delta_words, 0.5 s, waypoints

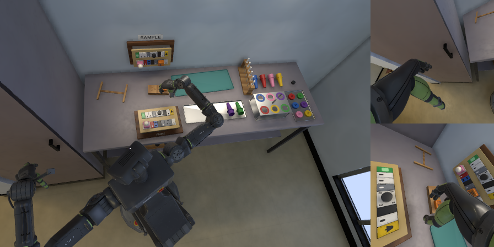R 12 1242 797, 0 100 -1, -87 1 50, 52, tips 15 13 124, 23 80 125, 6 80 126, -10 41 65, -22 39 59. L -549 1071 203, 0 100 0, 63 0 -78, 96, tips 15 12 123, 21 -106 124, 4 -106 125, -13 -107 122, -28 -104 102. Base. Camera 1377, 10 90 42, 99 -11 0

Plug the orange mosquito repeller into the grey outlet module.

R left 12 down 12 away 81 tipaway 1 cw 42 close 1t500500500i500500500m500500500r500500500l500500500 L right 0 tipaway 0 B500500500
